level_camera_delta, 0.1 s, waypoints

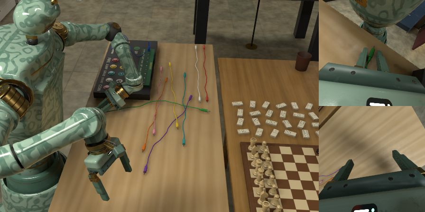R -116 838 744, 31 94 -15, -47 1 -89, 110. L -267 1065 1362, -77 51 -38, -44 0 90, 25. Base. Camera 1840, 0 60 80, 100 -1 0

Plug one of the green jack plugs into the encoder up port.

R500499501500499500500 L500500500500500500475 B500500500
